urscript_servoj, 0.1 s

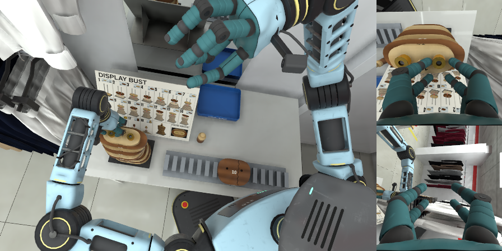R joints 115 2 -39 62 117 -73 -13, 364 144 767, -12 96 -26, -2 26 97, 44, tips 19 -30 131, 19 30 131, -19 30 131, -19 -30 131. L joints 91 60 -82 92 91 -99 -88, 502 330 270, 0 0 -100, 49 87 -1, 30, tips 19 25 131, 19 -21 131, -19 -20 130, -19 20 130. Torso joints 730. Base. Camera 203 226 1006, 28 -20 -94, -35 -93 9
servoj([2.0027, 0.0335, -0.6880, 1.0751, 2.0424, -1.2736, -0.2284]) # right
rq_move(154) # right
set_thumb([0.019, -0.030, 0.131]) # right
set_index([0.019, 0.030, 0.131]) # right
set_middle([-0.019, 0.030, 0.131]) # right
set_ring([-0.019, -0.030, 0.131]) # right
servoj([1.5834, 1.0537, -1.4227, 1.6017, 1.5842, -1.7287, -1.5387]) # left
rq_move(187) # left
set_thumb([0.019, 0.025, 0.131]) # left
set_index([0.019, -0.021, 0.131]) # left
set_middle([-0.019, -0.020, 0.130]) # left
set_ring([-0.019, 0.020, 0.130]) # left
set_torso([0.730])
set_base([0.000, 0.000, 0.0000])

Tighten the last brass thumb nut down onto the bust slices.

servoj([2.0020, 0.0353, -0.6872, 1.0763, 2.0430, -1.2744, -0.2283]) # right
rq_move(152) # right
servoj([1.5694, 1.0639, -1.4062, 1.5809, 1.5742, -1.7297, -0.9166]) # left
rq_move(181) # left
set_thumb([0.019, 0.024, 0.130]) # left
set_index([0.019, -0.025, 0.131]) # left
set_middle([-0.019, -0.023, 0.130]) # left
set_ring([-0.019, 0.024, 0.131]) # left
set_base([0.000, 0.000, -0.0007])
